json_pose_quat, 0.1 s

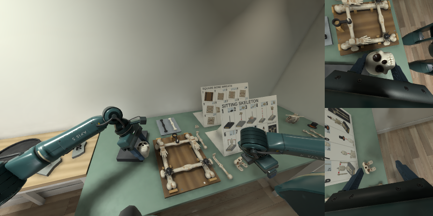R 261 -464 137, -2 -57 -82, -100 2 1, 92. L 426 -16 150, -20 -45 -87, -91 41 0, 64. Base. Camera 115 -22 570, 81 -21 -55, -25 -97 0
{"right": {"position": [0.261, -0.464, 0.137], "rotation": [0.217, 0.669, -0.680, 0.207], "gripper": 0.092}, "left": {"position": [0.426, -0.016, 0.150], "rotation": [0.213, 0.523, -0.813, 0.139], "gripper": 0.064}, "base": [0.000, 0.000, 0.000]}

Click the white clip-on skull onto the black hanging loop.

{"right": {"position": [0.261, -0.465, 0.137]}, "left": {"gripper": 0.054}, "base": [0.014, -0.033, -0.001]}
